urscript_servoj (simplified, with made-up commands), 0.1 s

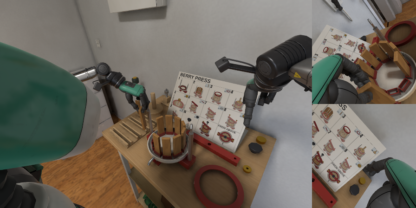R joints 133 64 -100 106 -97 76 -136, 558 -262 294, 0 0 -100, 100 -1 0, 96, tips 15 -12 123, 23 106 124, 6 106 125, -10 40 66, -21 39 60. L joints 111 59 -89 102 120 -60 -36, 522 129 224, 5 -12 -99, -27 95 -13, 5, tips 15 -37 124, 22 -57 125, 7 -57 125, -10 -42 56, -22 -42 51. Torso joints 177. Base. Camera 119 -205 580, 71 44 -54, 47 -88 -10
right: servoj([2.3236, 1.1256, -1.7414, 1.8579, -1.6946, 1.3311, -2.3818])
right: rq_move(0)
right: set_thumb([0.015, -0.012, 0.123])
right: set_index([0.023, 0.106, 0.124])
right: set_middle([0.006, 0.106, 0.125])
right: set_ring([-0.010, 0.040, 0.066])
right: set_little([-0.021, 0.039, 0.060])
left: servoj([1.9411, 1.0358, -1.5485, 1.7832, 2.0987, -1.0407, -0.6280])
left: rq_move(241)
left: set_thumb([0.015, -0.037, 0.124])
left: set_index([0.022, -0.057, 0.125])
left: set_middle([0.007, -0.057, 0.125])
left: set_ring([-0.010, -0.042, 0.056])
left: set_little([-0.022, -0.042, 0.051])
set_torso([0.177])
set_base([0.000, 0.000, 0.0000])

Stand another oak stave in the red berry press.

left: servoj([1.8828, 0.9085, -1.5217, 1.6850, 2.1464, -1.0816, -0.7714])
left: rq_move(255)
left: set_thumb([0.022, -0.081, 0.096])
left: set_index([0.019, -0.033, 0.113])
left: set_middle([0.004, -0.035, 0.112])
set_base([0.000, 0.000, 0.0003])
